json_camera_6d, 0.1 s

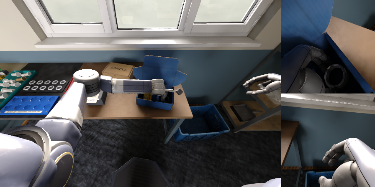R 518 -22 485, -44 37 82, 34 -77 53, 29, tips 14 25 124, 24 69 126, 6 69 125, -10 40 66, -22 39 59. L 160 30 689, 15 68 72, -33 72 -61, 43, tips 15 -15 124, 24 -76 125, 6 -70 125, -10 -43 56, -22 -42 51. Base. Head 10 50. Camera 576, 0 -64 -77
{"right": {"position": [0.518, -0.022, 0.485], "rotation": [-0.829, -0.516, -0.218, 0.342, -0.775, 0.532], "gripper": 0.029, "thumb": [0.014, 0.025, 0.124], "index": [0.024, 0.069, 0.126], "middle": [0.006, 0.069, 0.125], "ring": [-0.010, 0.040, 0.066], "little": [-0.022, 0.039, 0.059]}, "left": {"position": [0.160, 0.030, 0.689], "rotation": [0.933, 0.146, -0.330, -0.328, 0.723, -0.608], "gripper": 0.043, "thumb": [0.015, -0.015, 0.124], "index": [0.024, -0.076, 0.125], "middle": [0.006, -0.070, 0.125], "ring": [-0.010, -0.043, 0.056], "little": [-0.022, -0.042, 0.051]}, "base": [0.000, 0.000, 0.000], "head": [0.173, 0.874]}

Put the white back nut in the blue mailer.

{"right": {"position": [0.518, -0.021, 0.485], "rotation": [-0.830, -0.514, -0.216, 0.342, -0.775, 0.531], "gripper": 0.029, "thumb": [0.014, 0.024, 0.124], "index": [0.024, 0.069, 0.126], "middle": [0.006, 0.069, 0.125], "ring": [-0.010, 0.041, 0.066], "little": [-0.021, 0.039, 0.059]}, "left": {"position": [0.160, 0.034, 0.693], "rotation": [0.933, 0.146, -0.329, -0.328, 0.724, -0.607], "gripper": 0.028, "thumb": [0.016, -0.029, 0.123], "index": [0.023, -0.068, 0.124], "middle": [0.006, -0.064, 0.123], "ring": [-0.010, -0.043, 0.056], "little": [-0.022, -0.042, 0.051]}, "base": [0.000, 0.000, 0.000], "head": [0.171, 0.874]}
